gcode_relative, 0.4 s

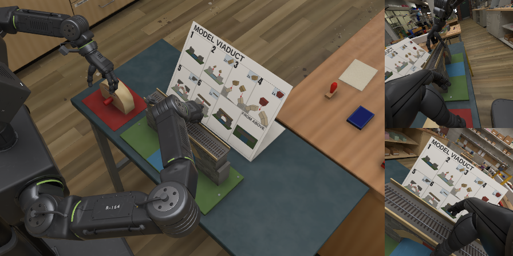R 523 -71 184, -4 16 -99, 98 20 0, 80, tips 12 -7 104, 20 86 105, 6 86 105, -8 33 54, -18 33 49. L 362 193 182, -30 -23 -93, -61 79 0, 66, tips 12 0 105, 20 -79 105, 6 -79 106, -8 -34 56, -18 -32 50. Base. Camera 160 -697 1177, 30 49 -82, 84 -54 -1

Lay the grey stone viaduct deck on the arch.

T1 G91 G1 X-21.7 Y-63.2 Z40.6 A0.0 B0.0 C0.0 S80.6
T1 M100 (middle) -0.9 -0.2 0.0
T1 M100 (ring) 0.0 0.9 0.7
T1 M100 (little) 0.3 -0.6 1.1
T2 G91 G1 X0.0 Y0.0 Z0.0 A0.0 B0.0 C0.0 S66.7
